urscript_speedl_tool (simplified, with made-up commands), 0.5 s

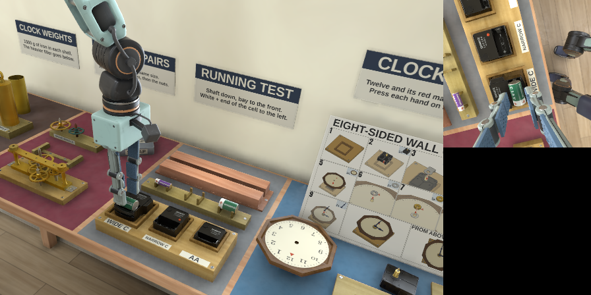R -154 475 601, 0 100 0, -43 0 -90, 30. Camera 575, 4 51 86, 100 -9 0

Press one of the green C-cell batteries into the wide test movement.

speedl(in_tool([0.000, 0.000, 0.000, 0.00, 0.00, 0.00]), a=5)
rq_move(253)
